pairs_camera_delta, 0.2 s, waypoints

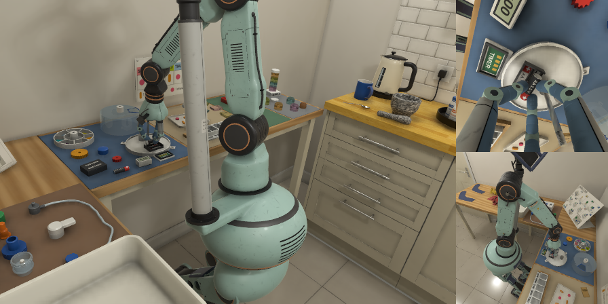R -265 -51 1191, -16 81 57, -68 -51 53, 15, tips 0 -15 148, 14 8 148, -13 8 147. Base. Camera 582, 10 -88 -47

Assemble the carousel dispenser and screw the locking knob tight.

position x=-4 y=+6 z=+4 rotation rx=-0.1 ry=+0.4 rz=+0.8 grip=-14 thumb thumb_x=+0 thumb_y=+12 thumb_z=-5 index index_x=-5 index_y=-11 index_z=-4 middle middle_x=+5 middle_y=-9 middle_z=-4 | base forward=+0 left=+0 turn_left=+0.0
